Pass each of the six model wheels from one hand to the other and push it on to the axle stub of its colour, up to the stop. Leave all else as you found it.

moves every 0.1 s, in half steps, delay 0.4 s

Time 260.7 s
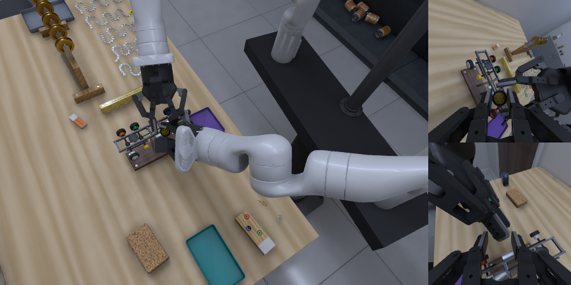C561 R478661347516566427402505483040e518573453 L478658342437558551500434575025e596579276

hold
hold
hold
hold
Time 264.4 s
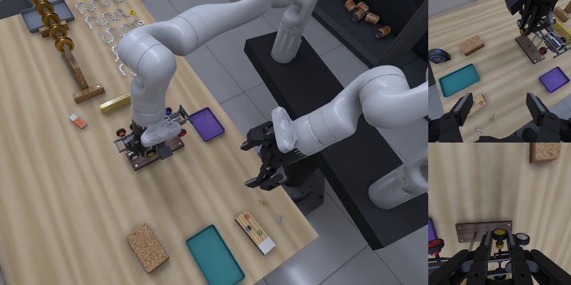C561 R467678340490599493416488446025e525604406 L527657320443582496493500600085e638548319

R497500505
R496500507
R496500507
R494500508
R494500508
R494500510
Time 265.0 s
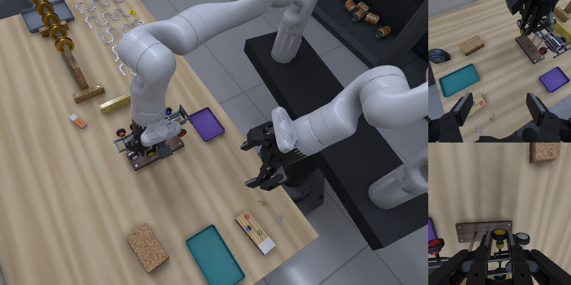C561 R467678340490599493416488446025e525603406 L527657320443582496493500600085e638548319

hold
hold
R493500512
R490500517502500501500
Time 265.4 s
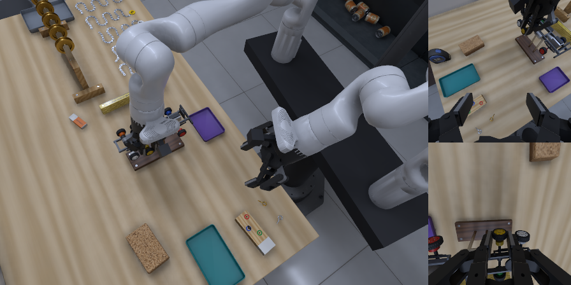C561 R466678341490599492417488446025e525602407 L527657320443582496493500600085e638548319

R487500522
R486500525
hold
R488500518
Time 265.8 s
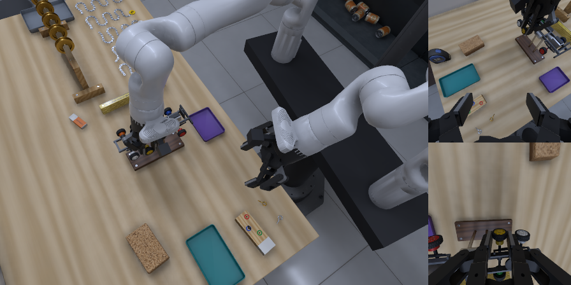C561 R466678341490599492417487446025e525601408 L527657320443582496493500600085e638548319

R496500507
R502500499
R501500498
hold
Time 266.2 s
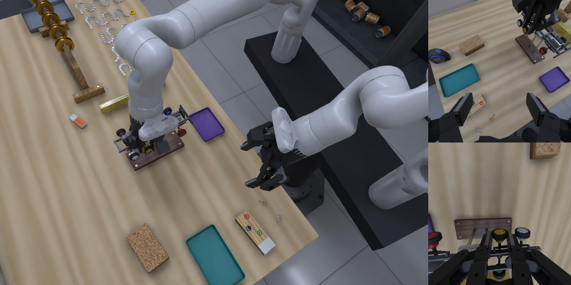C561 R465678342490599492417487446025e525600408 L527657320443582496493500600085e638548319

hold
hold
hold
R501500498500500500510
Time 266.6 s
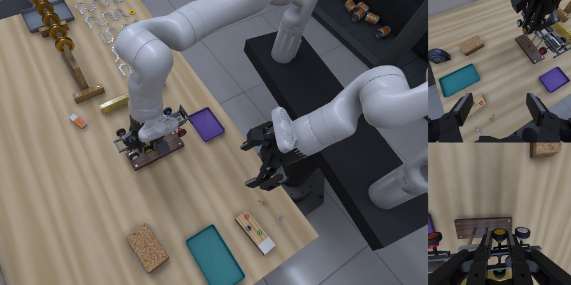C561 R465678342489599493417488446025e525602407 L527657320443582496493500600085e638548319

R501500498500500500507
hold
hold
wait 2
R501496502
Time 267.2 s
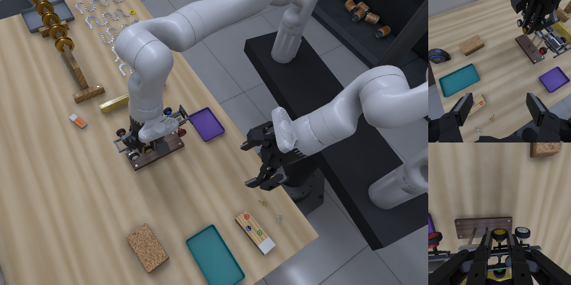C561 R465678342489599494417488446025e525602407 L527657320443582496493500600085e638548319

R504484499
R509466495496500501508
R518452497491500506500
R521446501490500509500
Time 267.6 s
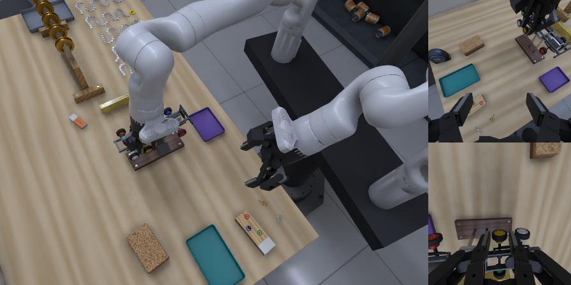C561 R466678342489599494417488446032e525602407 L527657320443582496493500600085e638548319

R524442506489500511540
R524444518489500511540
R526440528487500512540e563408558
R528442534485500512536e568412567
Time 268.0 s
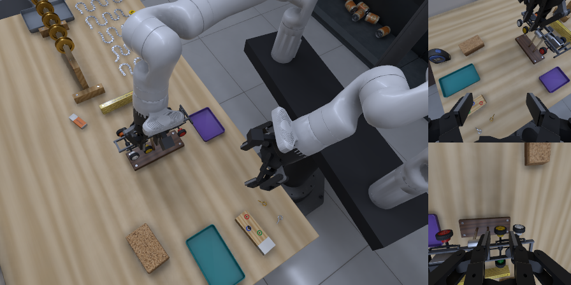C561 R469668341486598488417482447032e531591411 L527657320443582496493500600085e638548319

R530444542483500513500
R525444547483500515500
R521458532483500515500
R514480515487500512500
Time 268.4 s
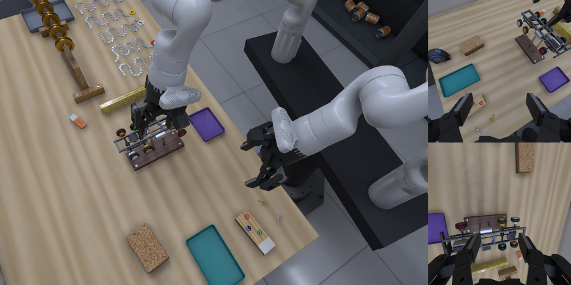C561 R475656347477595478420469449077e544571424 L527657320443582496493500600085e638548319

R506494509493500506500
hold
hold
hold
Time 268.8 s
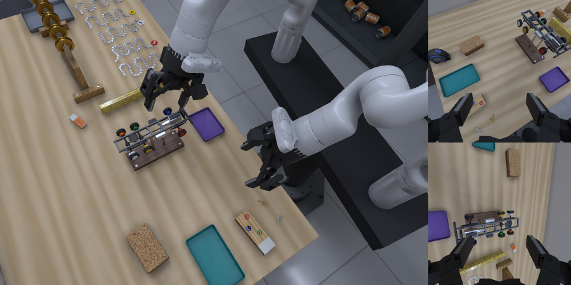C561 R479647354467588467424454454085e556559438 L527657320443582496493500600085e638548319

hold
R498500501
hold
hold
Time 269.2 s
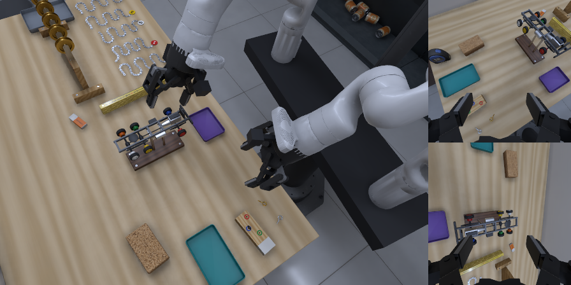C561 R480647354466588466424453455085e556558440 L527657320443582496493500600085e638548319

hold
hold
hold
hold
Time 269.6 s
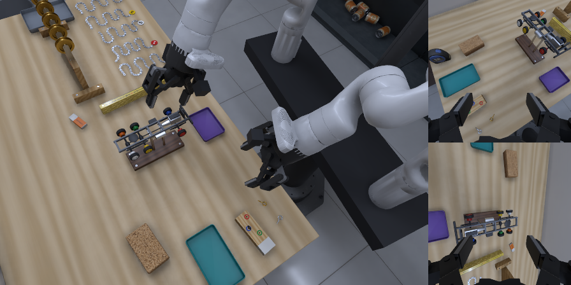C561 R479647354466588466424453455085e556558440 L527657320443582496493500600085e638548319

hold
hold
hold
hold
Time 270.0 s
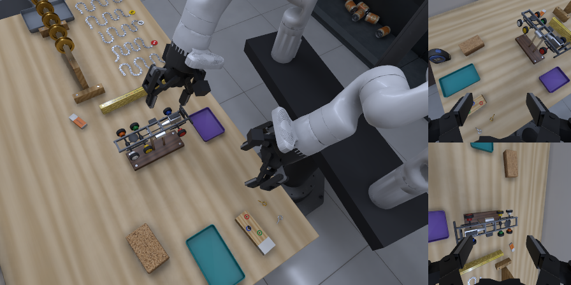C561 R479647354466588466424453455085e556558440 L527657320443582496493500600085e638548319

done
